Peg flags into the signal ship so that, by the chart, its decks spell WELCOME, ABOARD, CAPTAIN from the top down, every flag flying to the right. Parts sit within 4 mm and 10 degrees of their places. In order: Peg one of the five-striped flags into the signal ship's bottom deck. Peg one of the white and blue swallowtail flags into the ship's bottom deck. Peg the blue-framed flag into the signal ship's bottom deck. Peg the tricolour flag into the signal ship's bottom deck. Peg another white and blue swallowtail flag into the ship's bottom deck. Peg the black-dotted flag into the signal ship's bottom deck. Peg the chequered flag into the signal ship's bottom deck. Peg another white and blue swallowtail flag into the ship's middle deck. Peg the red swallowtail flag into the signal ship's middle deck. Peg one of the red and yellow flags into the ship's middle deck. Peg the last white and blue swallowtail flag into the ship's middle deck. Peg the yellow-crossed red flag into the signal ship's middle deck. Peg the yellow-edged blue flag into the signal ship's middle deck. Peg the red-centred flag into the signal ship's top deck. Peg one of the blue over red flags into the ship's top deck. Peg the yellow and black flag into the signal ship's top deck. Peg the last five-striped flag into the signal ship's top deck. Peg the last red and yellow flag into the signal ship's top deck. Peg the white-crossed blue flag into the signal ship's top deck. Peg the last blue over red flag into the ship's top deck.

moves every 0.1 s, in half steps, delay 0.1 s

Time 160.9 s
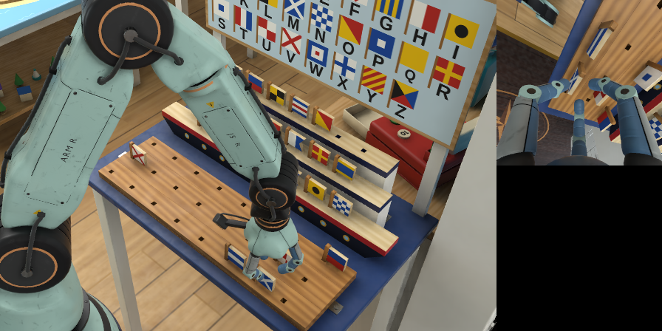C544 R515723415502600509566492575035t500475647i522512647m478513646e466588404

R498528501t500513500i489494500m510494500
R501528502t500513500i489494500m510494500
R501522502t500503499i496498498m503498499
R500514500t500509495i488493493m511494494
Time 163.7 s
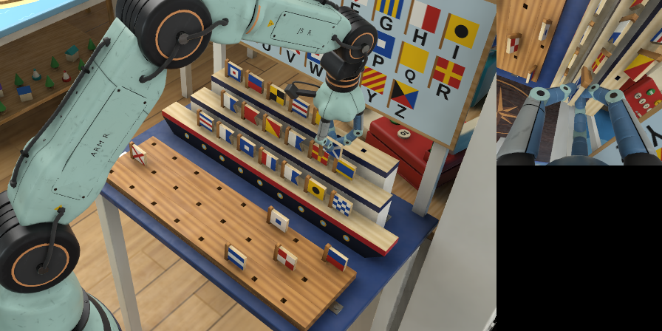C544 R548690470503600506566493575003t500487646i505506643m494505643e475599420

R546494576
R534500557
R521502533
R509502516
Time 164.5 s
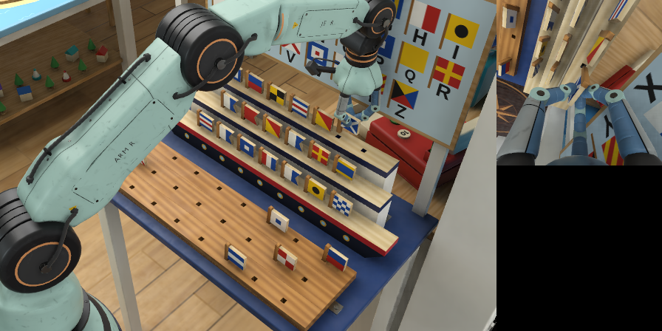C544 R557690485504600506567493574003t500487646i505506643m494505643e485616431

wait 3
R500502500
R500506500498498499500
R500510500498496499500
R500510500500498500500
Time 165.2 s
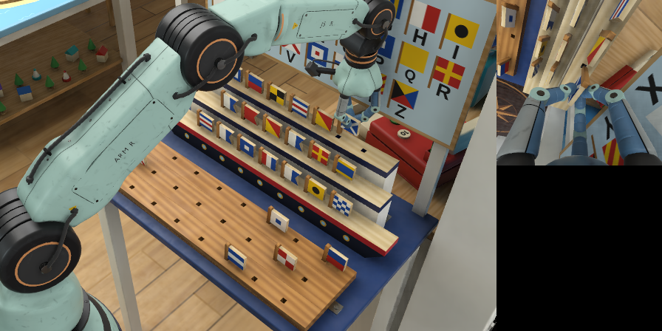C544 R557690485504600505566493575003t500487646i505506643m494505643e485616431

R500510500
R500510500500498500500
R501512502
R503512503
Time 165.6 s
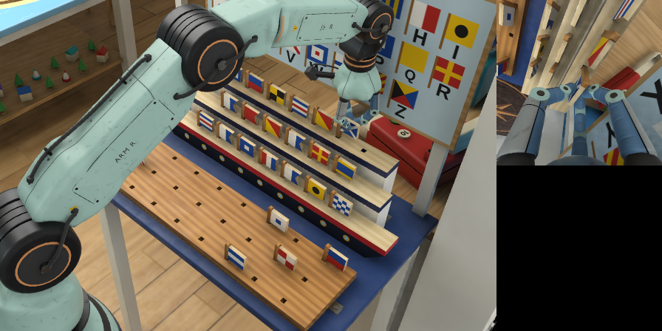C544 R557693485504600505565493576003t500487646i505506643m494505643e485617431

R503510503
R502510501
R501512502
R501512502
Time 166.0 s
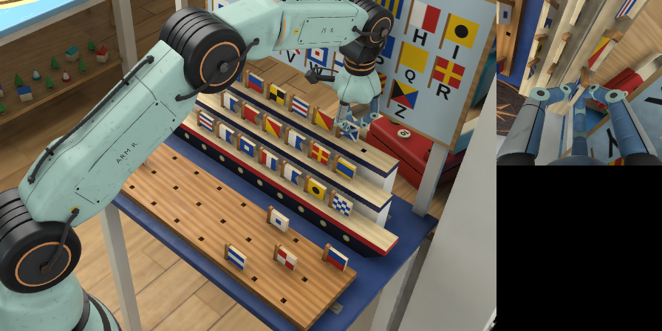C544 R557695486504600505565493576003t500487646i505505643m494505643e486618432

R501508502
hold
R500502500
hold
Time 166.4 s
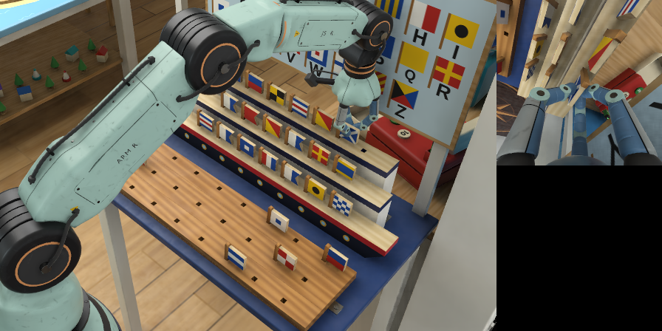C544 R557696486504600505565493576003t500487646i505505643m494506643e486618432

hold
R500504500t500510495i491493494m509494494
Rt500499500i499500500m501500500
R498500501t500498500i502501500m498501500
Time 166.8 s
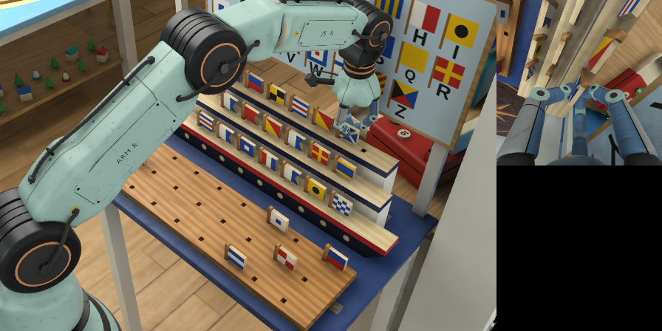C544 R557697486504600505565493576003t500487646i505506643m494506643e486618432

R498496501t500496500i504502500m497502500
R500482500t500490500i510505501m491505501
R499470498t500490500i514506502m489505502
R499466498i512504503m490504503
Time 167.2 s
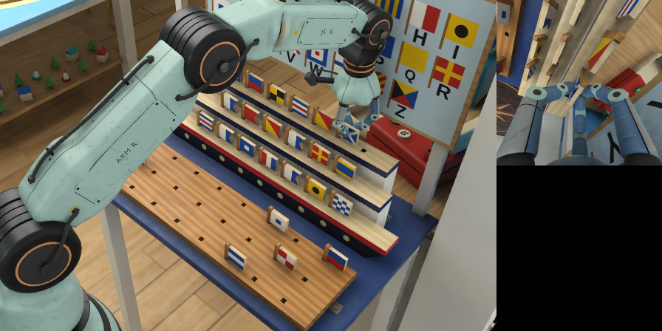C544 R557695486504600505565493576014t500481646i509508643m490508644e486618432

R499468498t500498501i507502502m493502502
R498478488i503501501
R498492471
R494508445
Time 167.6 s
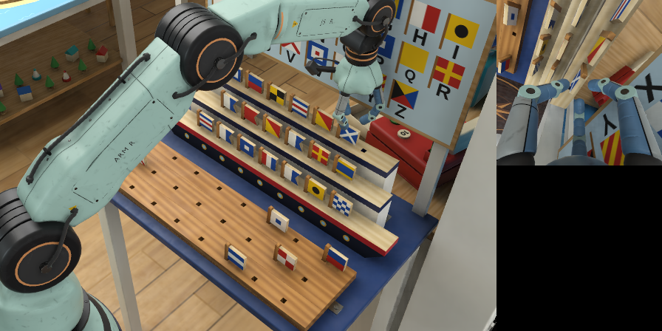C544 R557689485504600505565493576033t500475647i521512646m479512646e485615431

R491522421502500501500i501500500
R488532407
R489540403502500501500
R489548403503502503500
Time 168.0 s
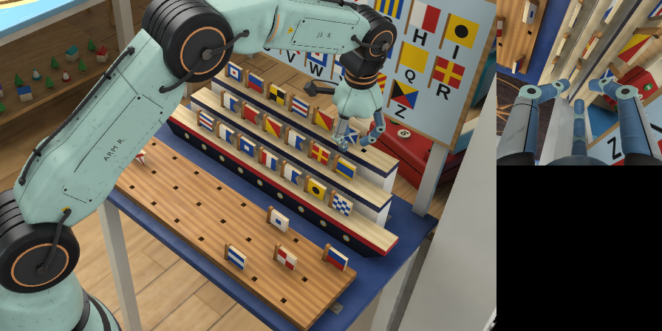C544 R555694466504600507565492576034t500475647i522513646m479512646e480604420

R489552403
R490552405501500502500
R488552405501500502500
R488554407501500502500
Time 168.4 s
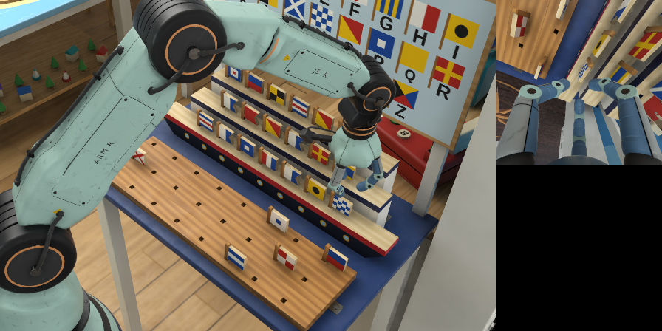C544 R553705445503600509565491575034t500475647i522513646m479512646e480600412

R490552413501500502500
R493550435501500502500
R495546462
R497538484
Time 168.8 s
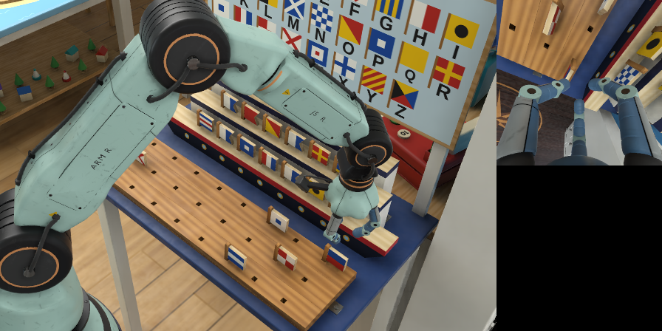C544 R551717429501599510566491575034t500475647i522513646m479512646e484601408

R501528496
R500518500
R500512500
hold
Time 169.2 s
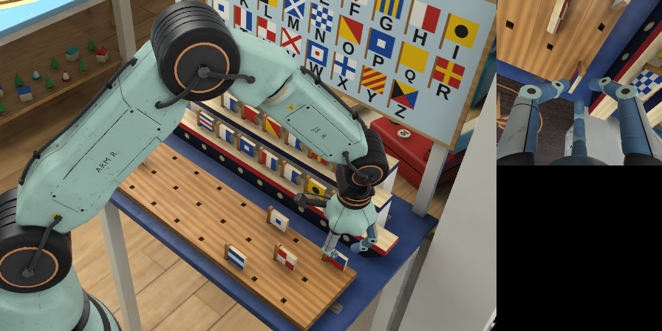C544 R550722428501600510566492575034t500475647i522513646m479512646e486603408

hold
hold
R498514501t500513499i490495500m510494500
R498526501
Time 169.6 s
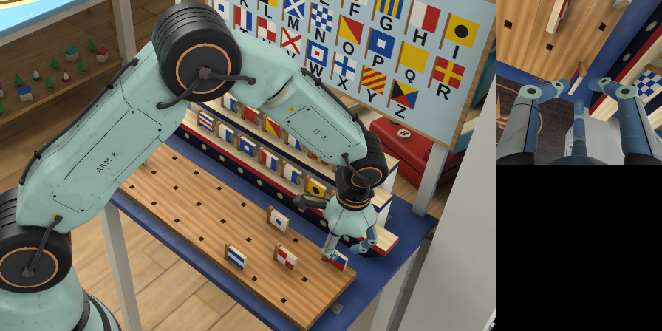C544 R550723428502600510566492575033t500475647i522512646m479512646e486603408

R501528502t500509500i490494500m510494500
R501522502t500504500i496497500m505497500
R501514502t500503499i497498498m504497498
R500510500t500511494i488493492m512492492
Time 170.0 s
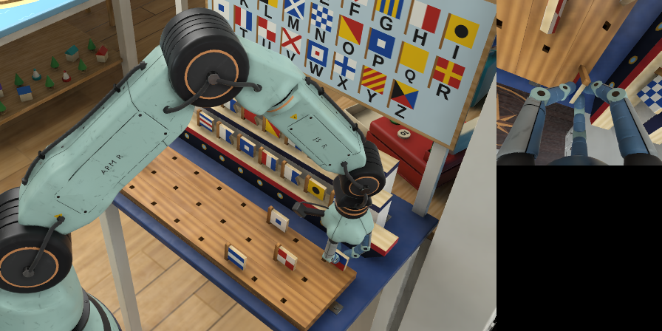C544 R550728428501600510566492575011t500486647i512507647m489507647e488606409

Rt500517490i482489487m519489486
Rt500515492i486490490m515490489
Rt500515492i488490491m513489490
R501500502t500516492i486489490m514488489
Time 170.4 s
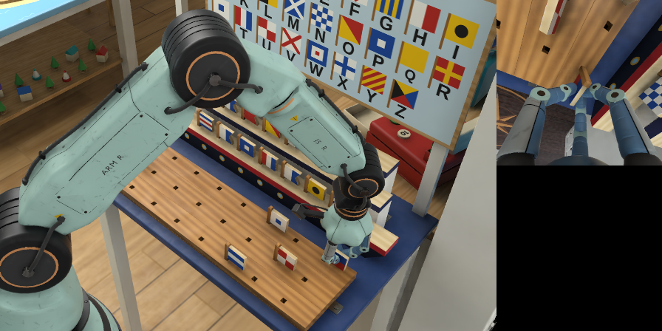C544 R550729428501600510566492575004t500488646i506506643m494507644e489607409

R501490502t500516491i486489489m515488488
R502476499
R501458498i486490490m514488489
R502446499i487490490
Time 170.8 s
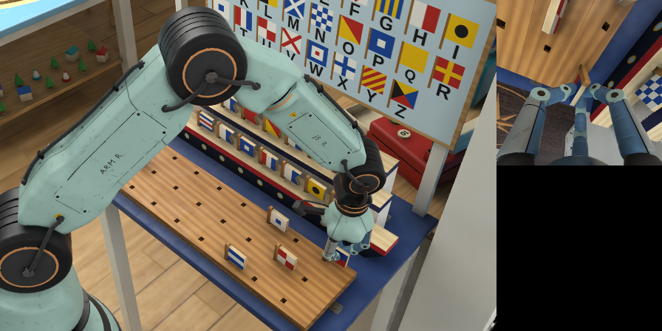C544 R550726428501600509566492575004t500487646i506506643m495506644e488605409

R505440509
R510436524
R518434547
R526432565498500499500
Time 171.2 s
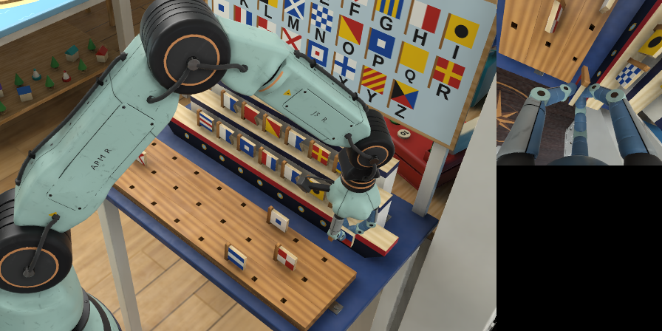C544 R552712431502600510566492575003t500487646i506506643m495506644e482600408

R530432572
R532434576498502499500
R532440578
R532446578499500498500
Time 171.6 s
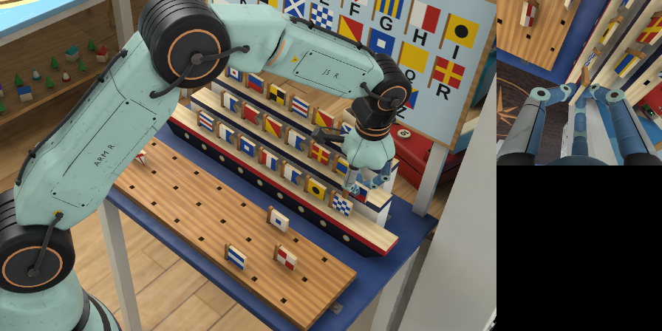C544 R558697447503600508566493575003t500487646i506506643m494506644e482602413

R532456578499500498500
R530466579
R530480577499500498500
R530492570498500499500
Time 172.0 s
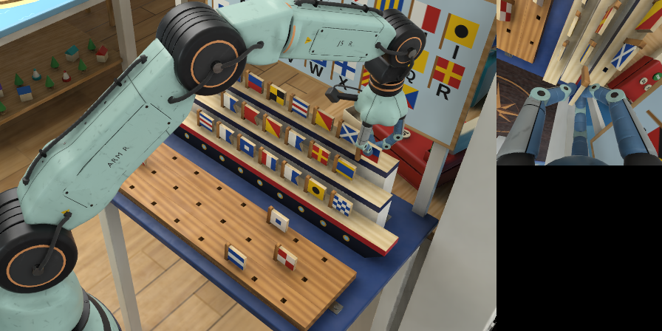C544 R566687467503600506566493575003t500487646i506506643m494506644e488613422

R522502552
R514508531
R506508513
R501508504501500498500
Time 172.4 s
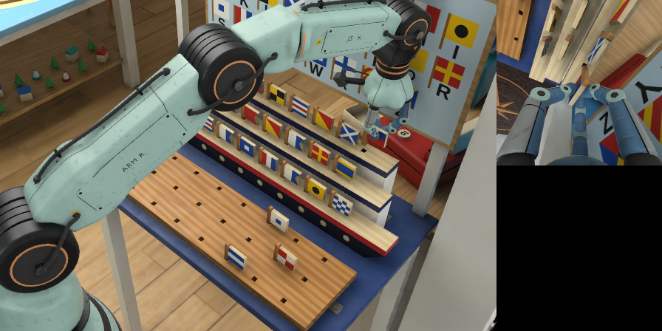C544 R569688474503600505566494575003t500487646i506506643m494506644e492622427

R500508500
R500506500
R500504500
hold
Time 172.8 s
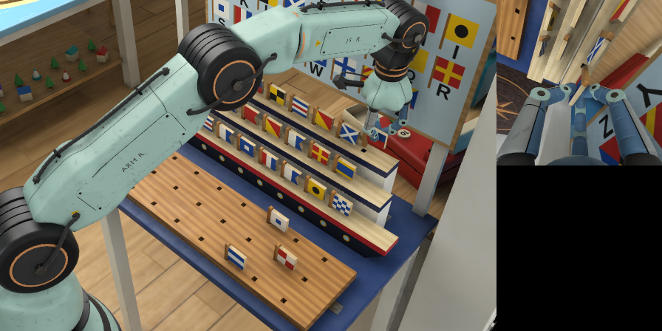C544 R569690475504600506566493575003t500487646i506506643m494506644e492622427

hold
R500502500i487490490m513489489
R501506498
R501508498
R501510498
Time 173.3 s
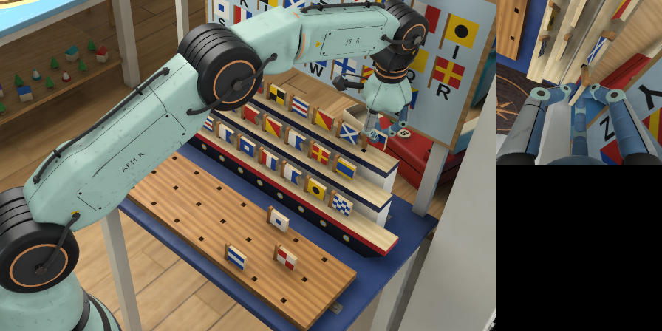C544 R570691474504600506566493575003t500487646i506506643m494506644e492622427

R500512500t500517490i486489490
R500512500
R501510502
R503510503500502500500
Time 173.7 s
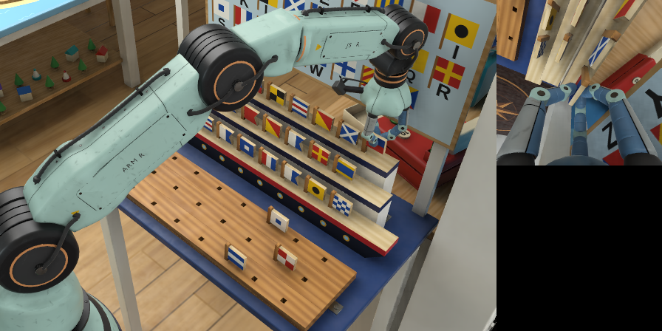C544 R570693474504600506566493575003t500487646i506506643m494506644e493622427

R503510503
R503510503
R501510504
R501510502
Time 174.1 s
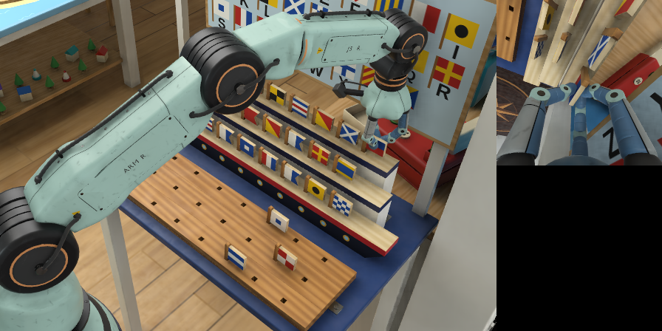C544 R570695475504600506567493574003t500487646i506506643m494506644e493624428

R500510500
R500508500
hold
R501504502
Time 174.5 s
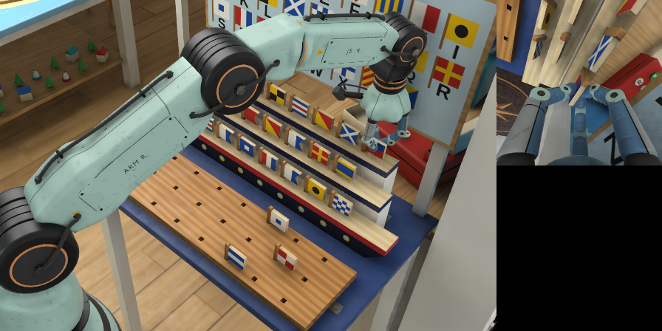C544 R570696475504600506567493574003t500487646i505506643m494506644e493624428

hold
Rt500514493i489492492m510491493
R498504501t500505498i496497498m504497498
Rt500499500i501500500m499500500
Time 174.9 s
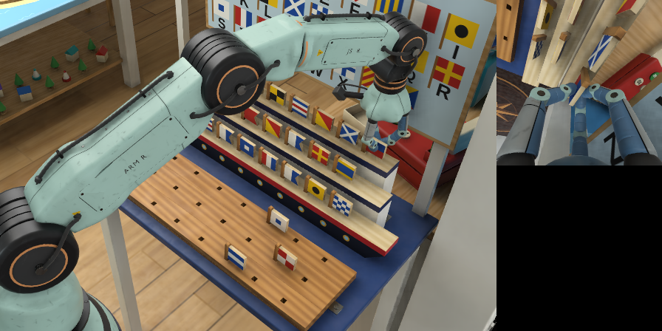C544 R570696475504600506567493574004t500487646i505506643m494506644e493624428

R498502501t500497500i503501500m498501500
R498498501t500495500i504502500m496502500
R500482500t500483500i517508502m482509501
R502468499t500477500i524512503m475512502
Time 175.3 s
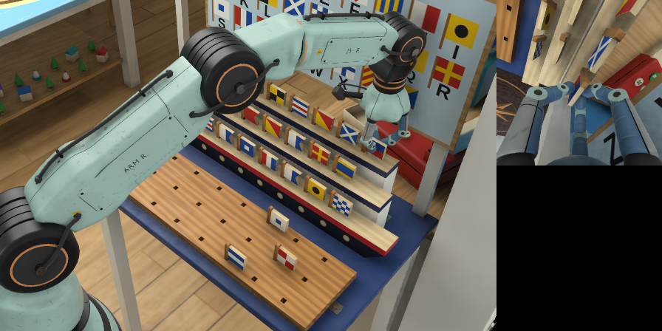C544 R570696475504600506567493574013t500482646i509508643m490508644e493624428

R502456501t500483500m480510502
R498450501m489505501
R484448496
R466450492i502500500
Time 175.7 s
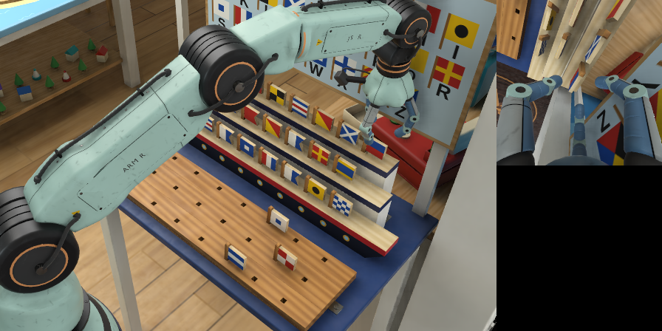C544 R569685475504600506567493574059t500462646i531519646m468519646e491620427

R437456486
R410462479
R394470476498500501500i501500500
R389476473
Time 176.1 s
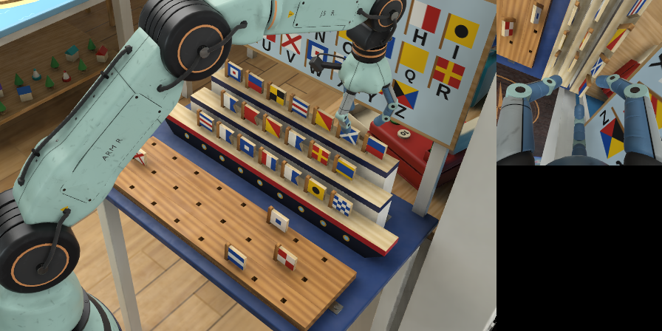C544 R554677471505600506567492574059t500462646i532519646m468519646e481606423

R392482475
R392486475
R392492475
R392496475
